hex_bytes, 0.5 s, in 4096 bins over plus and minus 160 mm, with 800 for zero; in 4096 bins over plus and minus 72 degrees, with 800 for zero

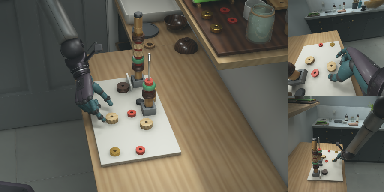R -117 1009 1206, 63 77 -14, -23 0 -97, 45, tips 15 6 124, 15 88 125, 6 44 74, -10 40 66, -22 39 60. Base. Camera 1061, 0 62 79, 100 -1 0

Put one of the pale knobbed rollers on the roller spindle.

7E57FD9047FE8047FE9FB8018437FF8007B6800800800800800800800800800800800800800
